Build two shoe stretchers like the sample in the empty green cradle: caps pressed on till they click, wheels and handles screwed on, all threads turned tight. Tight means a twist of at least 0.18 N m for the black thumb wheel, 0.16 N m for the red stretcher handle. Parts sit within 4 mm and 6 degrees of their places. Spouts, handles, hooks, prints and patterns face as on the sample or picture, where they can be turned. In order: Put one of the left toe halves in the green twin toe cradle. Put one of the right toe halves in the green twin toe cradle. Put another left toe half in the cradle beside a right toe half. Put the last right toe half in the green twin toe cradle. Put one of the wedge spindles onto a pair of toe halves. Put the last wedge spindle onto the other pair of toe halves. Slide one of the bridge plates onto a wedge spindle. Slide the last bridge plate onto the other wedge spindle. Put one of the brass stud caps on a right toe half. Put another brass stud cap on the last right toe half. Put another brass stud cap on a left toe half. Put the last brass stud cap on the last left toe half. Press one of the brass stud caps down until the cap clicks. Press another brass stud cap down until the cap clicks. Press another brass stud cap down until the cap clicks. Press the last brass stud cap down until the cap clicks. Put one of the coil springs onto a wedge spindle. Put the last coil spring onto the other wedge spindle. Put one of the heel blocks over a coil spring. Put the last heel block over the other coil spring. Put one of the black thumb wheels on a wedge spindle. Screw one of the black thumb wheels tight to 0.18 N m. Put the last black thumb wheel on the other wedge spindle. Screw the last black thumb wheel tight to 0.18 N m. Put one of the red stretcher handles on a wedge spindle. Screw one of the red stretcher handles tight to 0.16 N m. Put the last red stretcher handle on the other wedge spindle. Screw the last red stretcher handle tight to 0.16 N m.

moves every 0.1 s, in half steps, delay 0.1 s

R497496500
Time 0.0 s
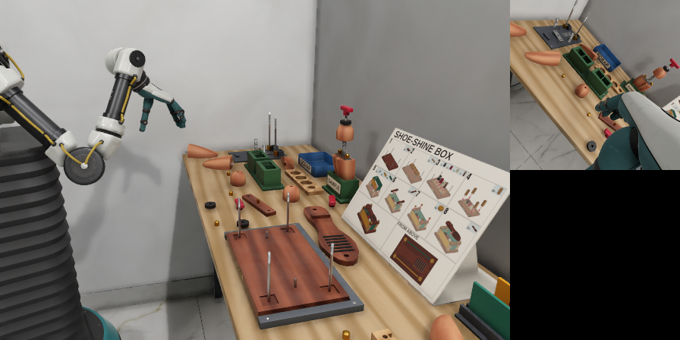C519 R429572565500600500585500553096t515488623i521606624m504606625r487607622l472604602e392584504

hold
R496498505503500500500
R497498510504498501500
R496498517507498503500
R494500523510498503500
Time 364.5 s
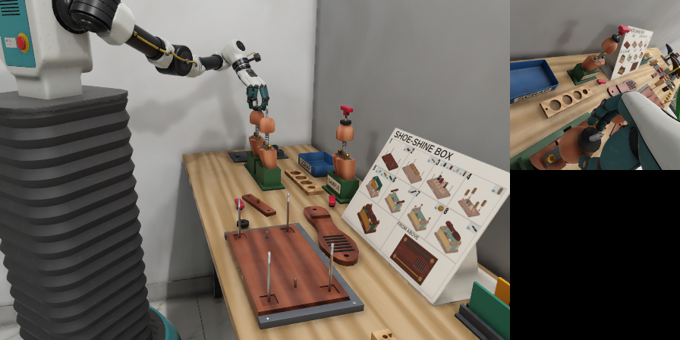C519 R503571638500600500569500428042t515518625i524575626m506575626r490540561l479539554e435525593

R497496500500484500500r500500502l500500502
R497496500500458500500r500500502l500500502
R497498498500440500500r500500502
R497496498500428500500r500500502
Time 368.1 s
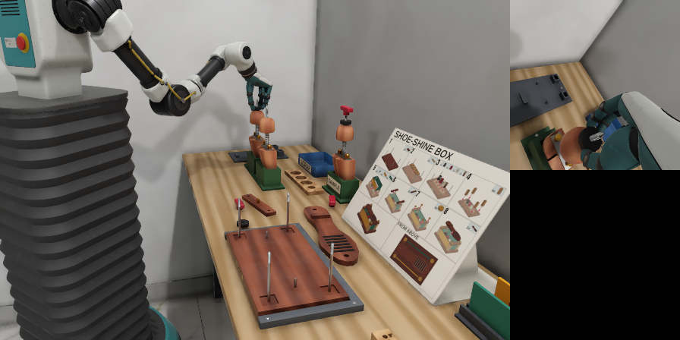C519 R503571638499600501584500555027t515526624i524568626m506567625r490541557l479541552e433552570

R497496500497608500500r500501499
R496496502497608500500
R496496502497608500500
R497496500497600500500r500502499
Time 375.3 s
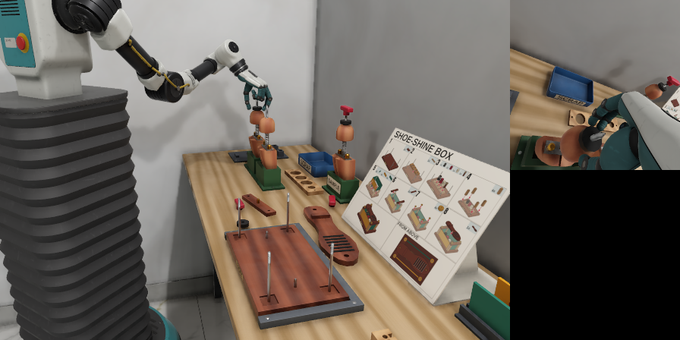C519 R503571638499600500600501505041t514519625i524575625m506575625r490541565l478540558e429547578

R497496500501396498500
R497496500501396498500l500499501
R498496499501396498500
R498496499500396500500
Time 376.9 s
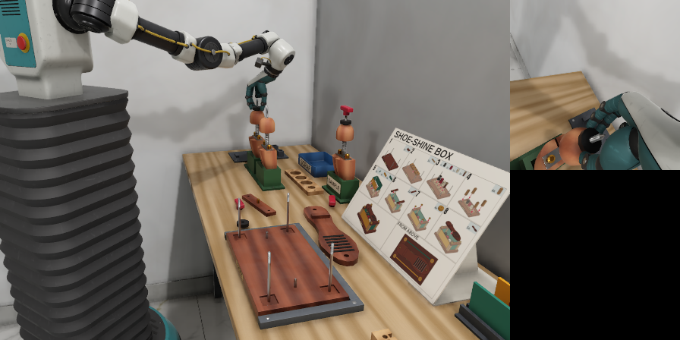C519 R503571639500600500426500567030t515523625i524568626m506568626r490540566l478539560e460519577

R497496498500530500500t502525492i498488496m500489495r500500497l501500497
R495496496498544499500t503529490i498485495m500486494r500500497l501500497
R495494496500548500500r500500497l501500497
R494494498500550500500i498484496m500486495r500500497l501500497
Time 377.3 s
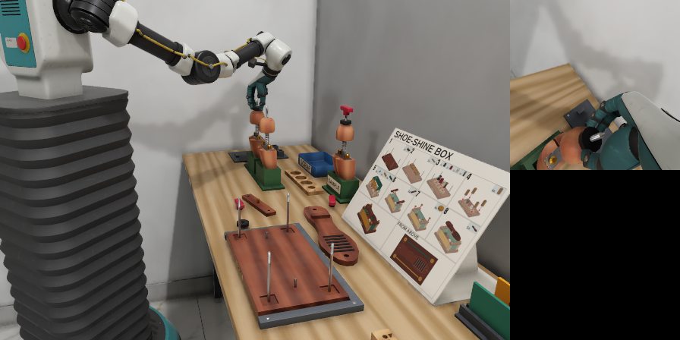C519 R503571638500600500447500585026t514526624i524567625m506567625r490540562l479539556e458533570

R496496499500570500500r500500497
R496496499498592499500i498485496r500500497l500500498
R496496499500604500500t504526492i498486496m499488496r500501497l500500498
R494496501500606500500t504523493i498488497m499489496l500501498
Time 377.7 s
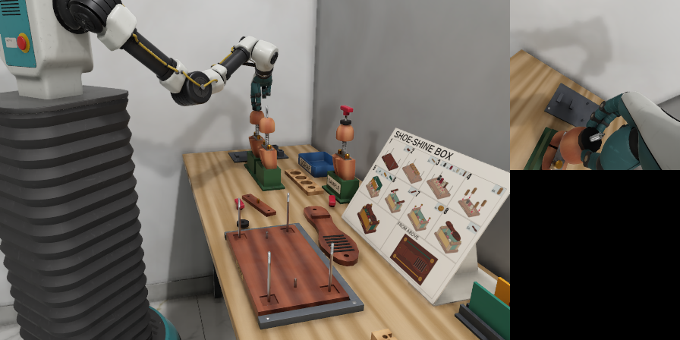C519 R503571638500600500506500600026t514525624i524567625m507567625r491540559l479539553e449547562

R497496500500608500500t504521494i498489497
R497496500497608500500t504519494m500490496r499501498l500501499
R497496500497606500500t504518495i499490497m500491497l500501499
R497496500497602500500t504517495r499501499
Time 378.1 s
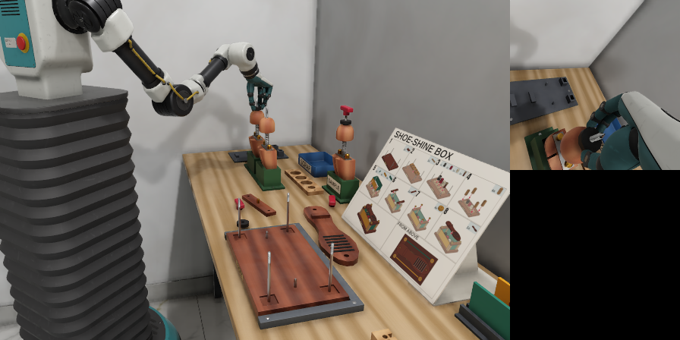C519 R503571638499600501575500566027t514525624i524567625m506567625r490541557l479540552e435553568

R496496499498568499500t505519495r500502499l500501499
Rt506520494
Rt507521494i498490497m499490496
hold
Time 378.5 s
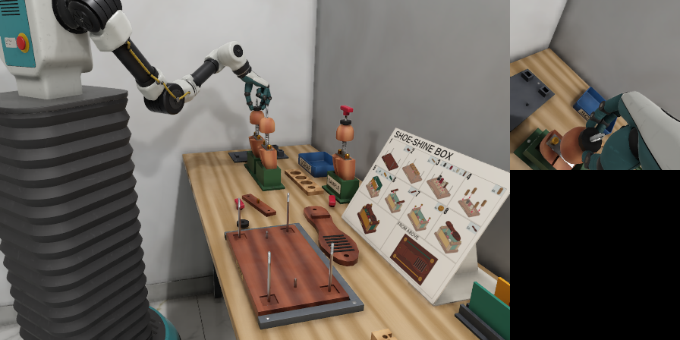C519 R503571638500600501591500541027t512525624i525566625m507567625r490543556l478541551e431552572

R497496500497504500500t508522494m499489496
R497496500497526500500i497489497
R497496500500552500500t509523493
R496496499500558500500
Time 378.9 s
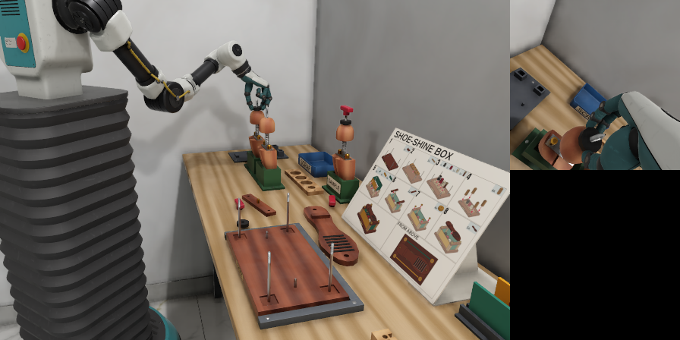C519 R503571638500600500597500524026t513525624i524566625m506566625r490543556l478541551e430550575

R496496499500550500500
R497496500500530500500
R497496500499512502500
hold
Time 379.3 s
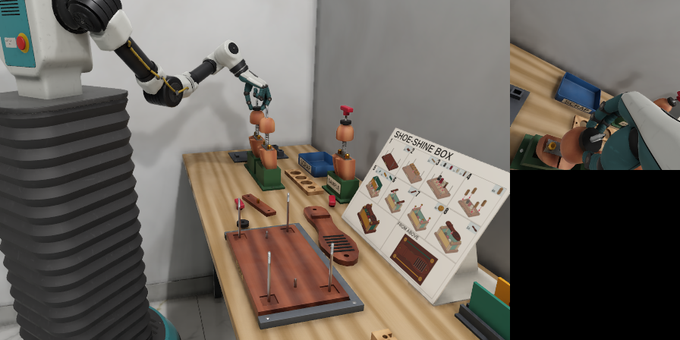C519 R503571639500600500600500501026t511525624i524566625m506567625r490543556l478541551e429547579

Rt512523493
R497496498500504500500
R497496498500518500500
R496496499500536500500
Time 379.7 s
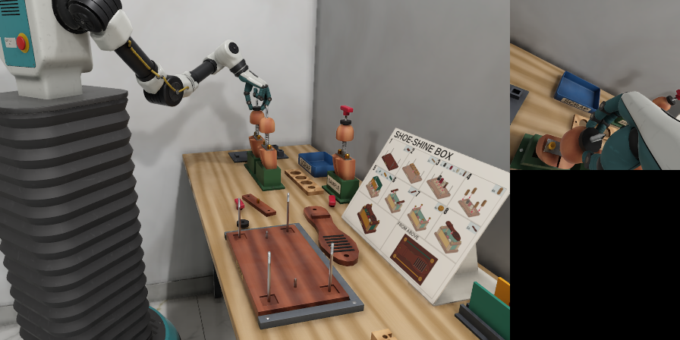C519 R503571638500600500600500496027t513525624i524566625m506566625r490543556l478541551e429546580

R497496500500540500500t511522494
R497496500498534499500
R497496498497522500500t505520494i498491497
hold
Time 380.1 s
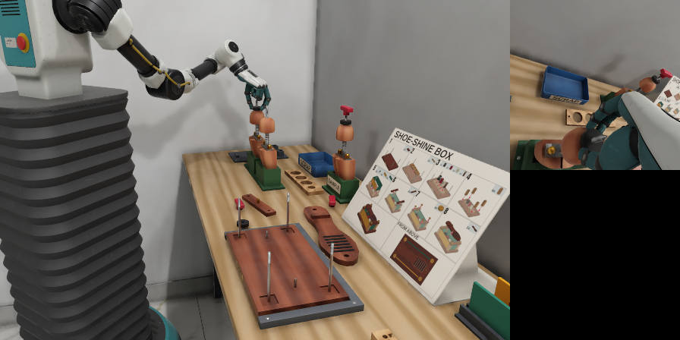C519 R503571639500600500597500475025t518526624i524565625m506567625r490543556l478541551e430542583

R497496495500502500500
hold
hold
R497496498500518500500
